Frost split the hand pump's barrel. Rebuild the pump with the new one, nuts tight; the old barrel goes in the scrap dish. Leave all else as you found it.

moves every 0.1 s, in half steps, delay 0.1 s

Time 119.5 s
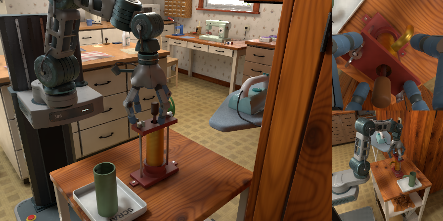C523 R489585445500600500576500565091t500440658i556500658m500550657r444500657e426499475

R546502504t500503500m500506501
R540502482t500505500m500508501
R530500460t500505499m500508500
R510502446m500507500
R490500444m500504500
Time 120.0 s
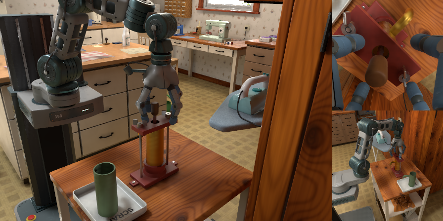C523 R497585443500600500575500566093t500445657i556500658m500557658r444500657e434502474

R470500456
R456500474t500497501m500498500
R454502496m500495500
R460500520t500496501m500492500
R472500544m500490500
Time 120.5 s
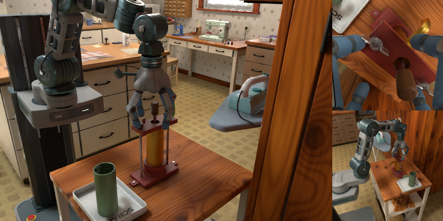C523 R490585436501600500576500565099t500445657i556500658m500563658r444500657e430501471

R494500554
R514502550
R532502538
R542500520t500502500m500504500
R544500498t500504500m500506500
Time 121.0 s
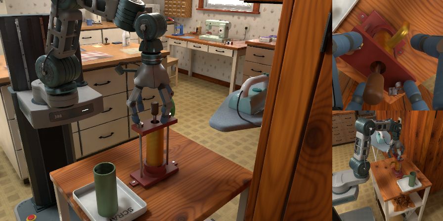C523 R491585446500600500576500565092t500440658i556500658m500550657r444500657e428499476

R538500474m500507500
R522500454t500505499m500507500
R504500446m500506500
R482502448
R466502462t500498500m500499500
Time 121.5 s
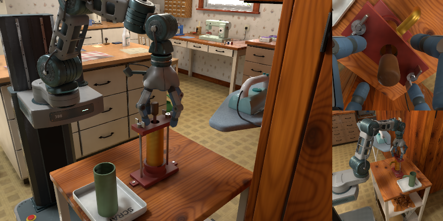C523 R497585440500600500575500566095t500447657i556500658m500561657r444500657e435503472

R454500480t500496501m500496500
R456500502m500493500
R462502528t500495501m500491501
R478502548m500491500
R500500554t500497500m500495500
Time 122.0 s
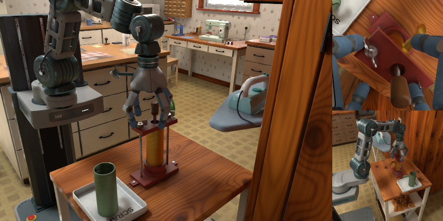C523 R488585439501600500576500565095t500443658i556500658m500557657r444500657e427500472

R512500546
R512500528t500501500
Rt500503500m500505501
Rt500504500m500506501
Rt500505500m500508501
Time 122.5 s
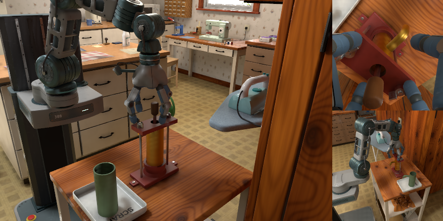C523 R489585446500600500576500565092t500439658i556500658m500551657r444500657e427499476

Rt500506499m500508500
Rt500506499m500509500
Rt500506499m500509500
R514498504t500505500m500509500
R524498504t500505500
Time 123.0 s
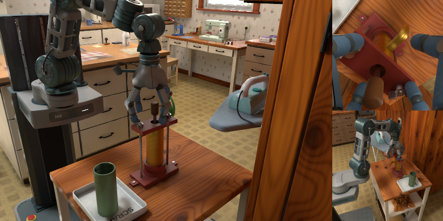C523 R489585446500600500576500565093t500443657i556500658m500554657r444500657e427499476

R530498502m500509500
R530498500
R532498496m500511501
R534498492t500506500
R534498486m500513501
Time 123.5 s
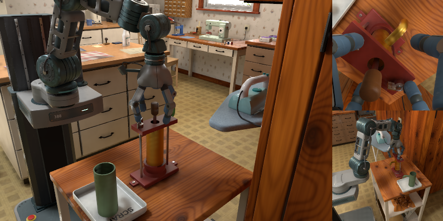C523 R492585446499600501576500565091t500442657i556500658m500552657r444500657e431500475

R534500482m500515500
R534500482t500507499m500516500
Rt500507499m500517500
Rm500518500
Rt500507500m500519500
